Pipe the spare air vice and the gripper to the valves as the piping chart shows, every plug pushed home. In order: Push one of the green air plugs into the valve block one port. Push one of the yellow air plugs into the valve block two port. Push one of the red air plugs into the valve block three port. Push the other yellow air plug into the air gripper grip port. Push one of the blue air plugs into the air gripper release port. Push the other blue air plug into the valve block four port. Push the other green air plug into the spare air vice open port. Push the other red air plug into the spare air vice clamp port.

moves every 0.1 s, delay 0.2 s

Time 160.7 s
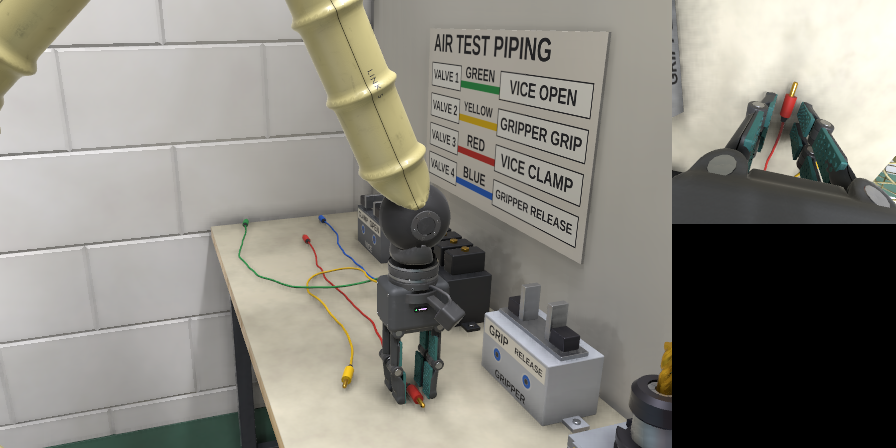C519 R521618432500600500404500472030e466454421

hold
hold
hold
hold
hold
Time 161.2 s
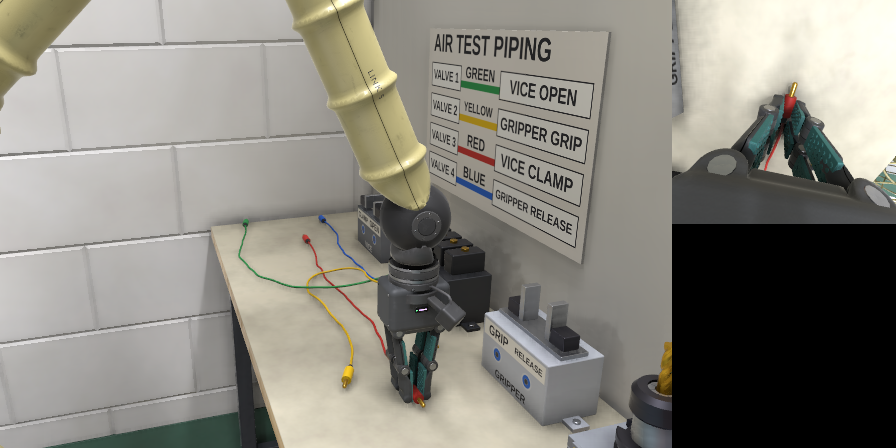C519 R521618432500600500404500472012e466454421

R499494502
R499486505
R498476509500496499500
R496469514500490500500
R495471520500480500500e484484492
R495480525500471500500e491490489
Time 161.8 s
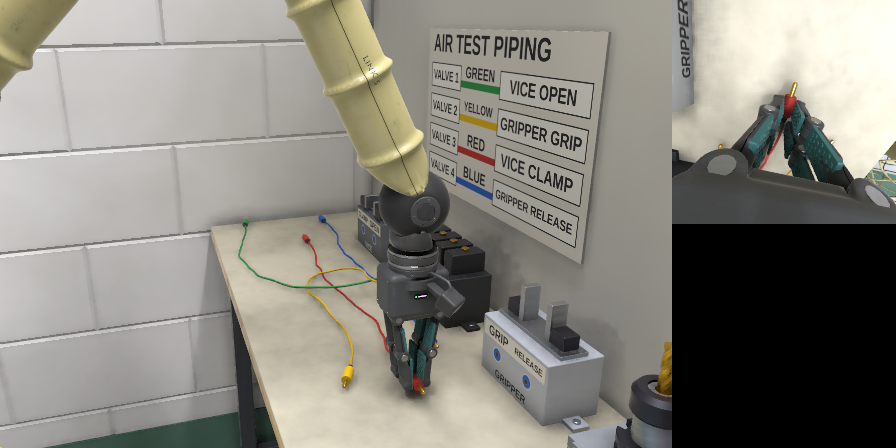C519 R521612434501600500405501470012e462450421

R494490528500467501500e497497491
R494495530500466501500e502501493
R493498530500466500500e505503494
R493499530500467500500e507504494
R494501530500467500500
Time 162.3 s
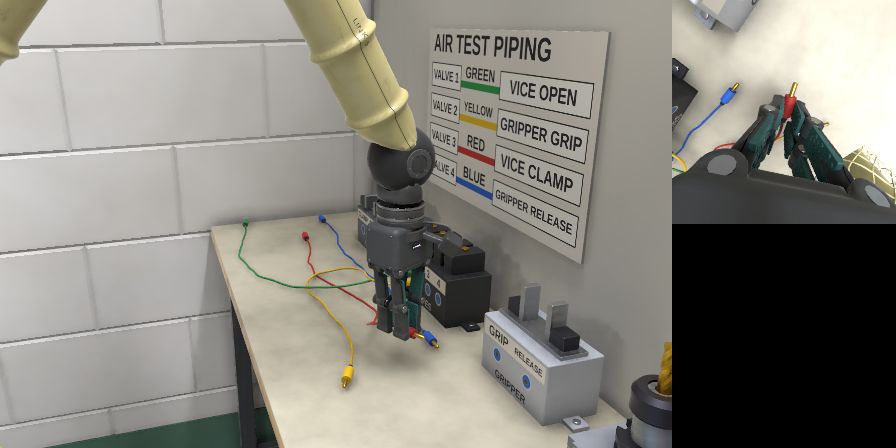C519 R518603448501600500433500426012e457446418

R495501530501466500500
R495501530501466500500
R496501530500468500500
R497503530500472500500
R498504529500477500500e512512502
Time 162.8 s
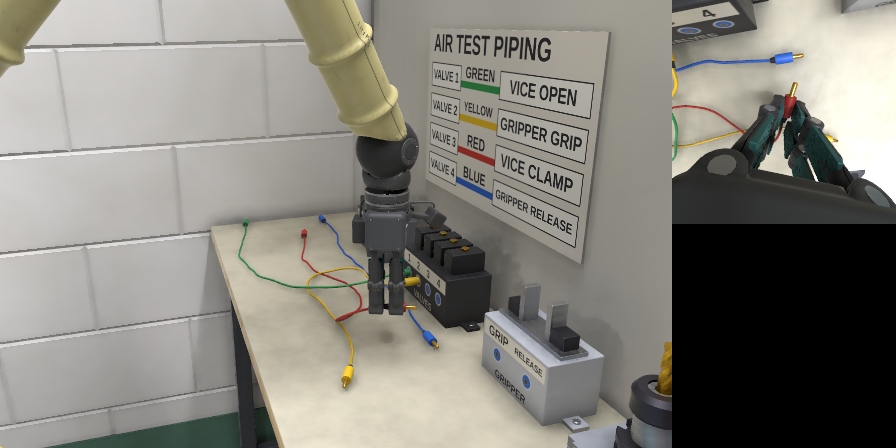C519 R515603465501600500492500400012e462449416

R499504526500486500500
R499504523501493500500
R499502517
R499501510500499500500
R500500504
